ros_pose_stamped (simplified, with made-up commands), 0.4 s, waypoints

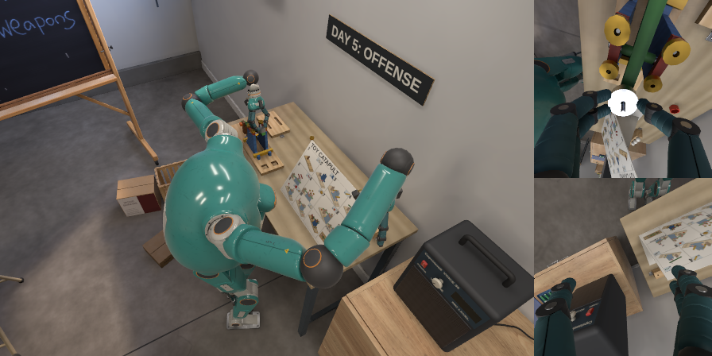R 453 -239 429, 0 0 -100, 0 100 0, 126, tips 0 -75 146, 12 74 147, -12 74 147. L 180 487 203, 14 -39 -91, 82 56 -11, 34, tips 0 27 146, 12 -23 147, -12 -24 147. Base. Camera 104 -734 1204, 6 66 -75, 100 -9 -1
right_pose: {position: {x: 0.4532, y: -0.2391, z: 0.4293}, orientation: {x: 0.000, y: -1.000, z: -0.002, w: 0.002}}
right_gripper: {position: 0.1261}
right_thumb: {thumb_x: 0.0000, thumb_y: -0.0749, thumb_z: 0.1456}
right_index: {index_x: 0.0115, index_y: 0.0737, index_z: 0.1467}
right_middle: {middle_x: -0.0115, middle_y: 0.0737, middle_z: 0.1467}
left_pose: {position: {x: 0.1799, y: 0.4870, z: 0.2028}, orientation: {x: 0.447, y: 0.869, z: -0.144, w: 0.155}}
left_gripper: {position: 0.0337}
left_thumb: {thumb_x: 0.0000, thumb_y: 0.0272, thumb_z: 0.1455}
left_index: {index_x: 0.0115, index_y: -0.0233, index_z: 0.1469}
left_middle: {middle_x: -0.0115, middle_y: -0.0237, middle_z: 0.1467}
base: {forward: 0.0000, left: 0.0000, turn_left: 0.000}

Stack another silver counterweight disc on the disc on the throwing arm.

right_pose: {position: {x: 0.4532, y: -0.2392, z: 0.4294}, orientation: {x: 0.000, y: -1.000, z: 0.000, w: 0.001}}
right_index: {index_x: 0.0115, index_y: 0.0736, index_z: 0.1468}
right_middle: {middle_x: -0.0115, middle_y: 0.0736, middle_z: 0.1468}
left_pose: {position: {x: 0.1788, y: 0.4912, z: 0.2134}, orientation: {x: 0.443, y: 0.870, z: -0.147, w: 0.158}}
left_gripper: {position: 0.0424}
left_thumb: {thumb_x: 0.0000, thumb_y: 0.0316, thumb_z: 0.1458}
left_index: {index_x: 0.0115, index_y: -0.0273, index_z: 0.1471}
left_middle: {middle_x: -0.0115, middle_y: -0.0276, middle_z: 0.1469}
base: {forward: -0.0001, left: 0.0000, turn_left: 0.000}
